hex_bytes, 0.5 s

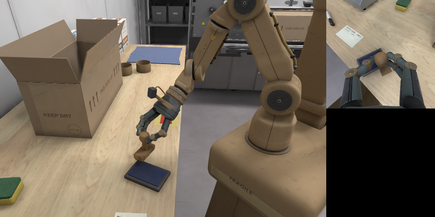R -49 403 517, -60 65 -46, -61 -1 79, 21, tips 0 -18 122, 10 18 123, -10 17 123. Camera 514, 0 52 85, 100 1 0

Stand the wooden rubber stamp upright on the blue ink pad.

84F6638E78EF80273AF12800800800800800800800800800
